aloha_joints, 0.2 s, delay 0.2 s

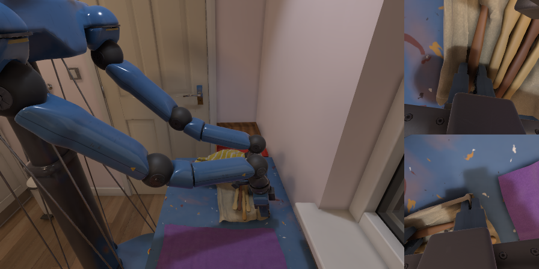R joints -17 37 49 -4 -75 28, 665 -50 852, 21 0 -98, -17 -98 -4, 2. L joints -11 41 39 7 -79 -80, 645 75 838, 0 -12 -99, -100 0 0, 13. Torso joints 731. Base. Camera 494 -612 1504, -7 87 -48, 100 6 -5
[-0.198, 0.724, 0.685, 0.122, -1.383, -1.390, 0.14, -0.299, 0.650, 0.857, -0.065, -1.306, 0.486, 0.03, 0.731, 0.000, 0.000, 0.000]

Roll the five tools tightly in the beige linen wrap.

[-0.168, 0.703, 0.728, 0.120, -1.410, -1.416, 0.12, -0.298, 0.649, 0.858, -0.067, -1.306, 0.488, 0.03, 0.731, 0.000, 0.000, 0.000]
